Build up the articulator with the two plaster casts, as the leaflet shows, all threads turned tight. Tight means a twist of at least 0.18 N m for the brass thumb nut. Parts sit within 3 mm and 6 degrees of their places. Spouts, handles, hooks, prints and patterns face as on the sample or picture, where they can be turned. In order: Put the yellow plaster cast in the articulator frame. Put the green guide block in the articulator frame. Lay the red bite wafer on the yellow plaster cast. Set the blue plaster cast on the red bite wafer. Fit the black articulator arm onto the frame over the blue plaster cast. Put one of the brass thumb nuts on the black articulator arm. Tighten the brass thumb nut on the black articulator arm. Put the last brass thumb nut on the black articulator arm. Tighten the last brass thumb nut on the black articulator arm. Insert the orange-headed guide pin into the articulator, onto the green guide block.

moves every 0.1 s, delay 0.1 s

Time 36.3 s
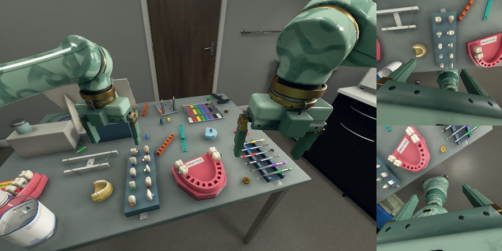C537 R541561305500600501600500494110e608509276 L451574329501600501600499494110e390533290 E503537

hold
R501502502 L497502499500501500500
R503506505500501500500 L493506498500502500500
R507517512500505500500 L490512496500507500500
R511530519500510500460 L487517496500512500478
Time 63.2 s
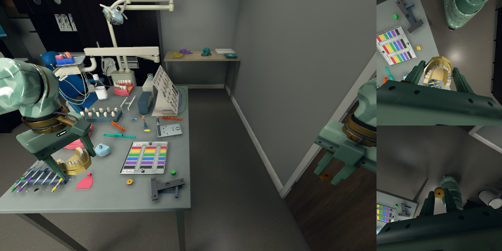C537 R583580305500600500560500420024e631535252 L429580314500600500450500413067e369539271 E503537

B505464503
B504473502
B503483501
hold
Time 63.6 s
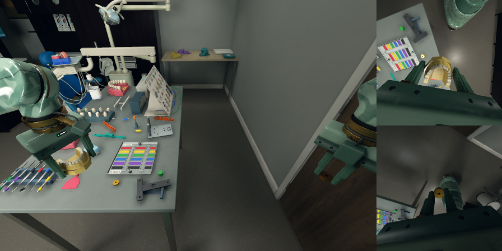C537 R583580305500600500560500420024e632535252 L429580314500600500450500413067e370539271 E503537

B502495505
B504490513
B508482522
B511474530
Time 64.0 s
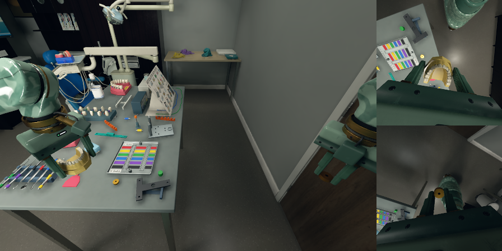C537 R584580305501600500560500420024e634535251 L429581314500600501450501413067e373539272 E503537

B514467538
B517461545
B521456552
B524450559
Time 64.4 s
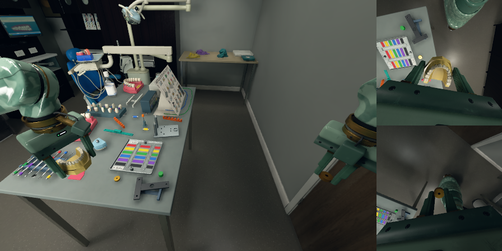C537 R584580305500600500560500420024e632535249 L429580314500600501450500413067e371539273 E503537

B526446565
B527442569
B529440572
B530438574
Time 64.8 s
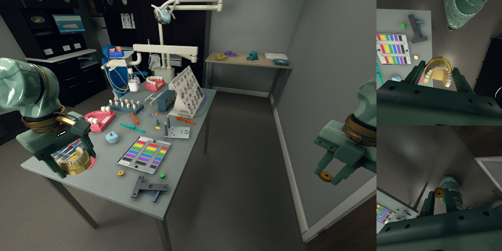C537 R583580305500600500560500420024e631535248 L429580314500600501450500413067e370539273 E503537

B531436576
B532436577
B532435578
B531437575
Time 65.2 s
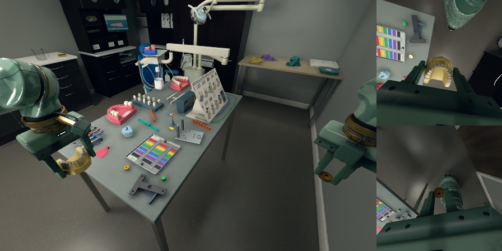C537 R583580305500600500560500420024e631535248 L429580314500600501450500413067e370539273 E503537

B530438574
B528442570
B527445566
B524449560
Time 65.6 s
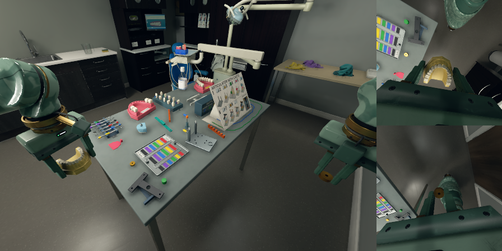C537 R583580305500600500560500420024e631535248 L429580314500600501450500413067e370539273 E503537

B522453555
B519459549
B516466541
B512472533
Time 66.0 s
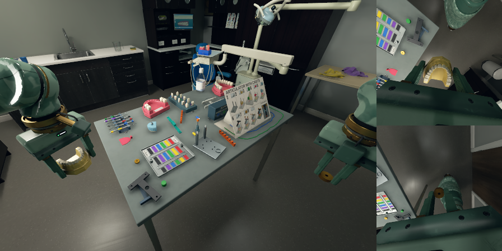C537 R583580305500600500560500420024e632535250 L429580314500600500450500413067e370539272 E503537

B509478525
B506485517
B503493509
B502497502
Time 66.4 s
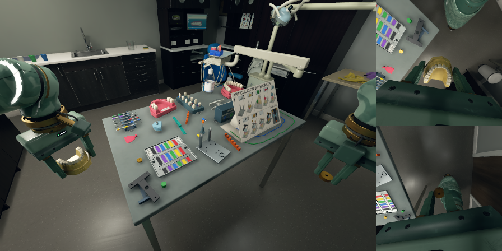C537 R583580305500600500560500420024e633535252 L429580314500600500450500413067e371539271 E503537

B503496500
B507492500
B511488501
B514484502
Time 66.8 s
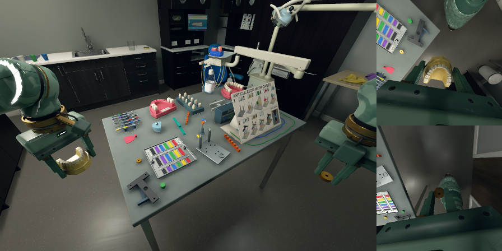C537 R584580305500600500560500420024e634535252 L429580314500600501450501413067e372539271 E503537

B517481502
B520478503
B522475503
B524473503
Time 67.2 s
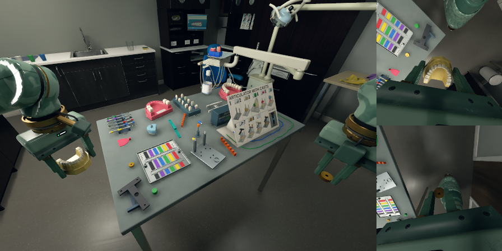C537 R583580305500600500560500420024e633535251 L429580314500600501450500413067e371539270 E503537

B527470503
B528468504
B530467504
B530467504
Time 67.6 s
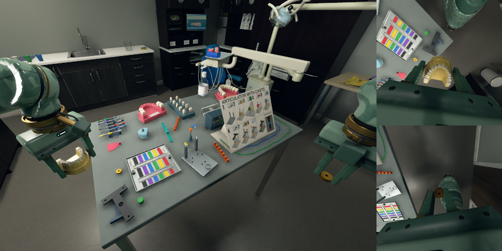C537 R583580305500600500560500420024e632535251 L429580314500600500450500413067e370539269 E503537

B531466504
B531465504
B530466503
B529467503
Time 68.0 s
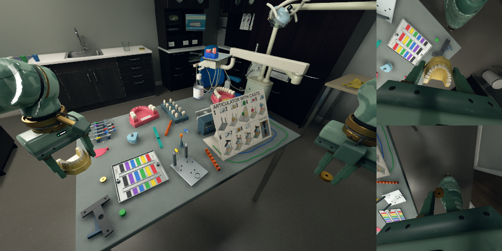C537 R583580305500600500560500420024e632535251 L429580314500600500450500413067e370539269 E503537

B529468504
B527470504
B525472503
B523475503
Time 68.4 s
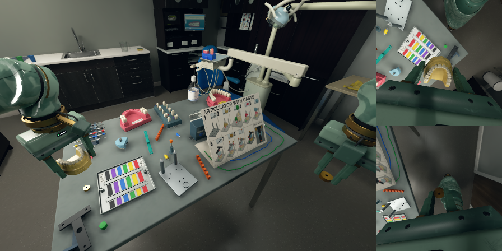C537 R583580305500600500560500420024e632535251 L429580314500600500450500413067e370539269 E503537

B520477503
B517480502
B514484501
B511488501
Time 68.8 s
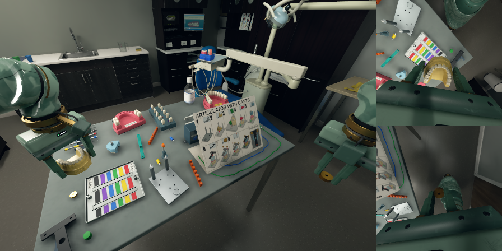C537 R583580305500600500560500420024e633535252 L429580314500600500450500413067e371539270 E503537

B508491501
B505495501
hold
hold
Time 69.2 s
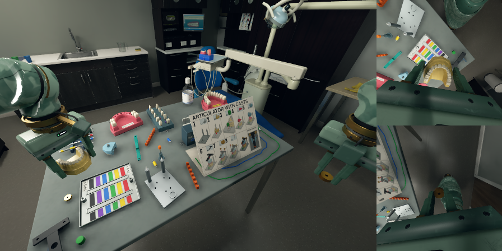C537 R583580305500600500560500420024e633535252 L429580314500600500450500413067e372539271 E503537

hold
hold
hold
L505502503
